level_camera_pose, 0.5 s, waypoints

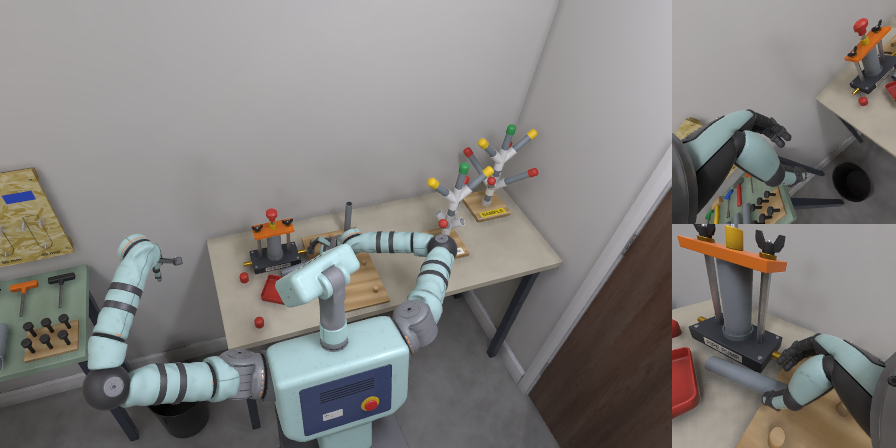R -33 1360 1150, -49 85 -19, -35 0 94, 40, tips 12 13 105, 20 65 105, 6 66 105. L -433 1055 835, 0 100 0, 31 0 -95, 40, tips 12 -13 105, 20 -66 106, 5 -65 105. Base. Camera 1417, 2 72 69, 100 -3 0
R492840537451585481465500594040t500500500i500500500m500500500 L392764459500600500531500405040t500500500i500500500m500500500 B500500500

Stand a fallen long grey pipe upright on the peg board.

R488848536451585482465500594040 L392764459500600500531500405041i500499500
